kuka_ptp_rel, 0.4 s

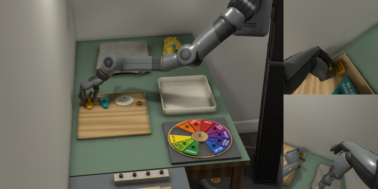R joints 108 33 -67 71 -106 88 -120, 588 91 488, 0 0 -100, 100 0 0, 96, tips 17 -13 122, 29 106 123, 6 107 125, -18 107 121. L joints 39 20 -27 48 5 -46 48, 743 285 33, 7 3 -100, -95 -31 -7, 15, tips 17 -31 124, 25 -61 125, 6 -62 125, -13 -40 66. Torso joints 716. Base. Camera 129 2055 1189, 17 -83 -52, -98 -18 -3

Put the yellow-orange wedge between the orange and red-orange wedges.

R: PTP_REL {A1 0.00, A2 -0.06, A3 -0.01, A4 -0.11, A5 -0.01, A6 -0.02, A7 -0.05}
L: PTP_REL {A1 0.21, A2 -0.11, A3 -0.07, A4 -0.50, A5 0.03, A6 0.26, A7 0.03}
L: GRIP(0.0)
L: SET_thumb({thumb_x -0.7, thumb_y -7.2, thumb_z 0.1})
L: SET_index({index_x -0.6, index_y 6.5, index_z -0.3})
L: SET_middle({middle_x 0.0, middle_y 3.4, middle_z 0.0})
